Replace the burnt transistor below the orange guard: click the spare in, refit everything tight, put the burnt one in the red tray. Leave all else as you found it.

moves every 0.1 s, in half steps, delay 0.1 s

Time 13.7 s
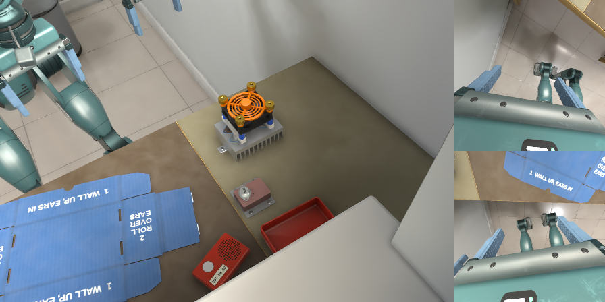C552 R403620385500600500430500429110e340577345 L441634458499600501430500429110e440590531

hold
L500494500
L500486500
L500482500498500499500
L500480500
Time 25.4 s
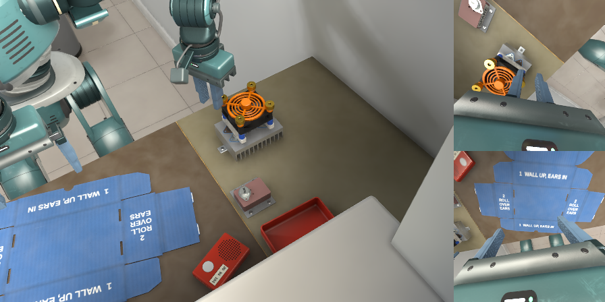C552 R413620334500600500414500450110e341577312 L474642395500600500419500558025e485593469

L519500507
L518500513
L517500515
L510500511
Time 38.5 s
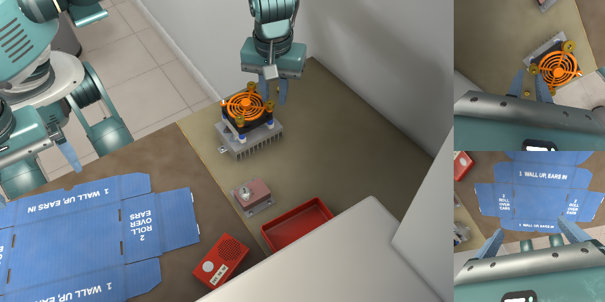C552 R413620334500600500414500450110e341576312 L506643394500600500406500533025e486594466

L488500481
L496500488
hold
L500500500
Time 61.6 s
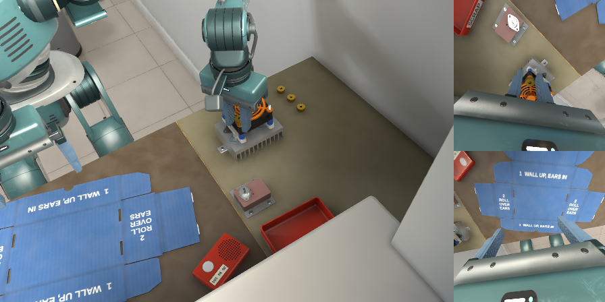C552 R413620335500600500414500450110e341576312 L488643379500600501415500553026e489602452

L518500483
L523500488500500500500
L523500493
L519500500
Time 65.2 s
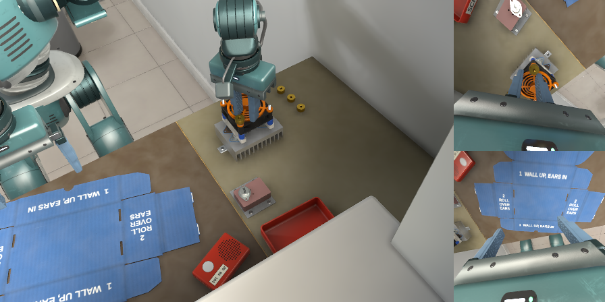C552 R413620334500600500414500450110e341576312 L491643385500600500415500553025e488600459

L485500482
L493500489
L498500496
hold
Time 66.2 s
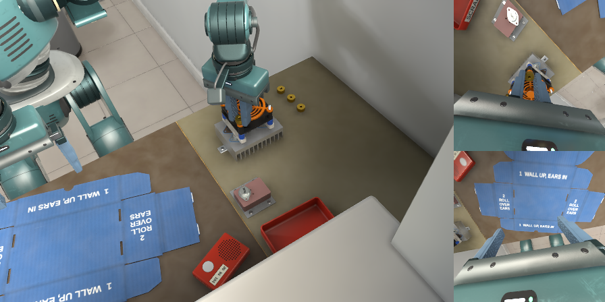C552 R413620334500600500414500450110e341576312 L489643382500600500415500553019e489601456

L500496500
hold
hold
L500488500
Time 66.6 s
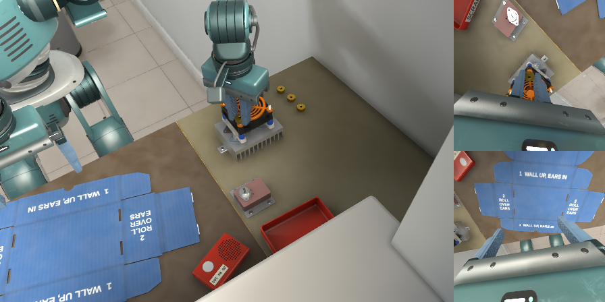C552 R413620334500600500414500450110e341576312 L489642382500600500415500553019e489601456

L502476501500498500500
L512476507500480500500
L528482515500462500500
L552490529500452500500
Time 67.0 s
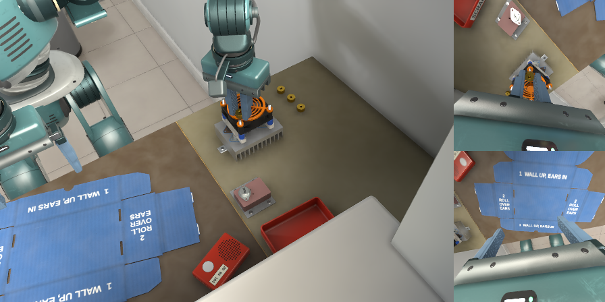C552 R413620334500600500414500450110e341576312 L490638383500600500412500547019e489600456

L573496542500448500500
L588500548500444500500
L592500548500444500500
L591506550500446500500
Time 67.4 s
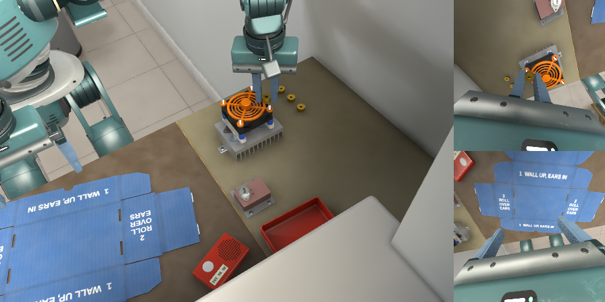C552 R413620335500600500414500450110e341576312 L505637391500600500400500510019e487597462

L588516548500448500500
L572540539501448498500
L549566527501450498500
L527588514499462497500
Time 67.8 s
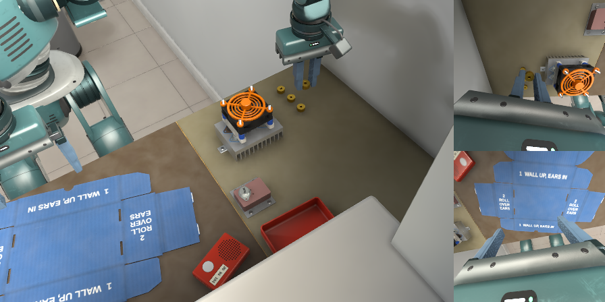C552 R413620335500600500414500450110e341576312 L524641401499600500405499469019e486597465

L510598503498476499500
L500588500500490500500
L498570499
L500546500
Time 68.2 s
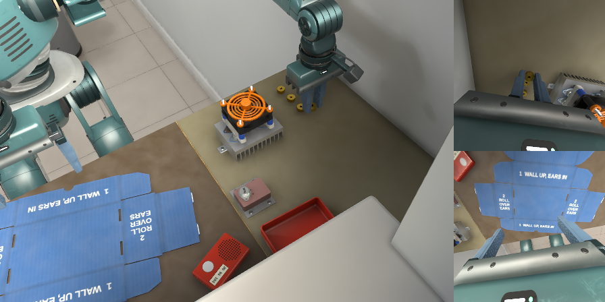C552 R413620334500600500414500450110e341576312 L527659403500600500413500450019e486600465

L500524500
hold
hold
hold
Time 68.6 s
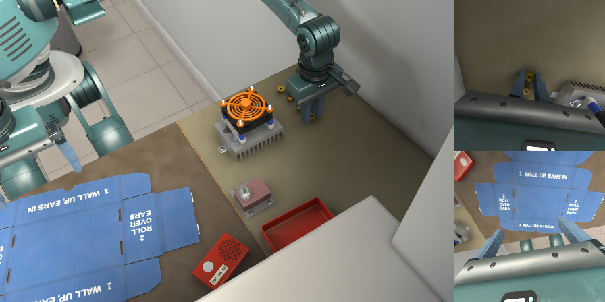C552 R413620334500600500414500450110e341576312 L527668403500600500413500450019e486601465

L500502500500500500510
L500502500500500500507
hold
hold
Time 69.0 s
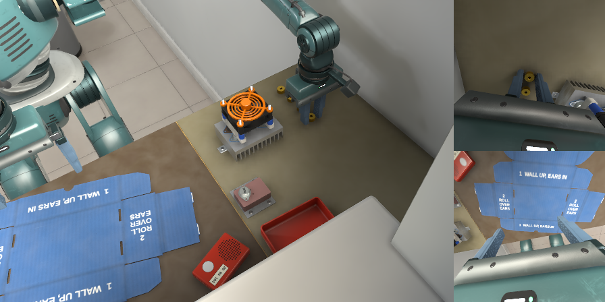C552 R413620334500600500414500450110e341576312 L527668403500600500413500450026e486601465

L498492499
L498480499
L500456500
L502428501
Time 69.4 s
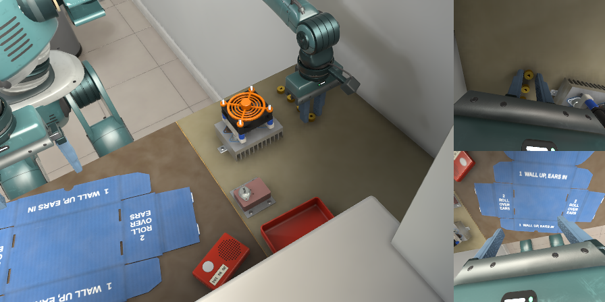C552 R413620334500600500414500450110e341576312 L527666403500600500413500450026e486601465

L497410501
L490400497
L472408492500500500540
L443432487500500500540
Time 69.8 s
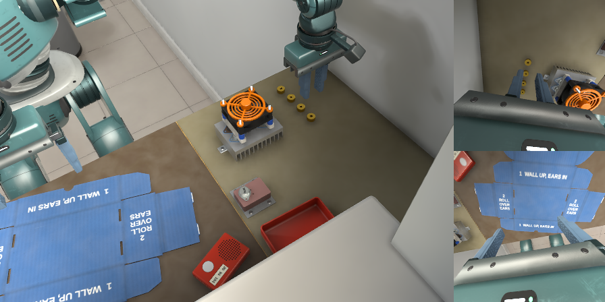C552 R413620334500600500414500450110e341576312 L525645402501600500413501450026e486598466

L418458481502500501540
L405482476501500503540
L402498474499500502540
L407502477500500500540
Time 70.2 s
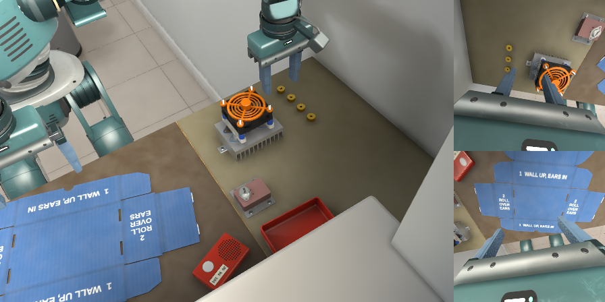C552 R413620334500600500414500450110e341576312 L507637398500600500413500450058e485595468

L422502481500500500537e505496496
L450502486
L474500493
L488502497501500503500
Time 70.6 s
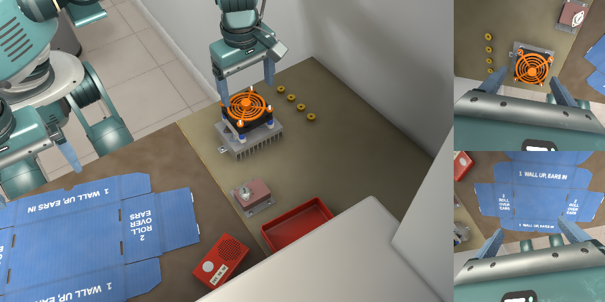C552 R413620334500600500414500450110e341576312 L492637394501600500413501450094e486595468

hold
hold
hold
L501512498
